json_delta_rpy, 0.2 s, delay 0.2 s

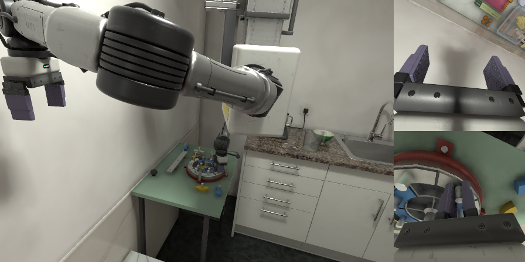R 43 -358 878, 0 0 -100, -24 97 0, 13. L 525 358 1427, 0 0 -100, 0 100 0, 94. Base. Camera 183 814 1572, 1 -93 -36, -100 -3 6

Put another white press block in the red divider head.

{"right": {"grip": 0.29}}
